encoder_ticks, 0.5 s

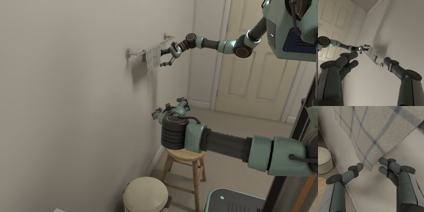R joints 18 36 73 83 -55 -6, 654 -381 972, 71 50 -50, 71 -50 50, 36, tips 0 -27 145, 12 26 147, -12 26 147. L joints -16 33 105 -71 62 22, 415 167 967, 34 -92 -21, 86 39 -34, 60, tips 0 39 145, 12 -38 146, -12 -38 146. Torso joints 782. Camera 230 792 1311, 30 -83 -47, -94 -35 1
2250,2460,2879,2994,1424,1984,36,0,-27,145,12,26,147,-12,26,147,1860,2418,3241,1245,2750,2301,60,0,39,145,12,-38,146,-12,-38,146,782

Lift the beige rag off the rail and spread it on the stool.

2246,2466,2889,2996,1424,1992,24,0,-20,145,12,18,147,-12,18,147,1861,2418,3241,1245,2750,2301,61,0,40,145,12,-38,146,-12,-38,146,782
